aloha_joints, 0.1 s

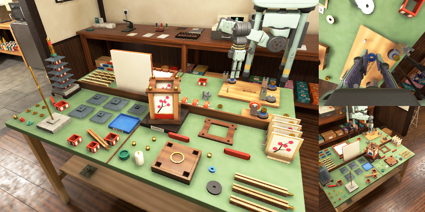R joints 76 108 -78 100 109 -99 92, 669 -190 128, 0 -1 -100, -90 -43 1, 22. Torso joints 595. Base. Camera 1796 -100 642, -74 -38 -56, -43 90 -5
[1.330, 1.877, -1.354, 1.753, 1.909, -1.725, 1.605, 0.18, 0.595, 0.000, 0.000, 0.000]

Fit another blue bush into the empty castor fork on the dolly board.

[1.237, 1.898, -1.354, 1.775, 1.938, -1.709, 1.724, 0.12, 0.595, 0.000, 0.000, 0.000]
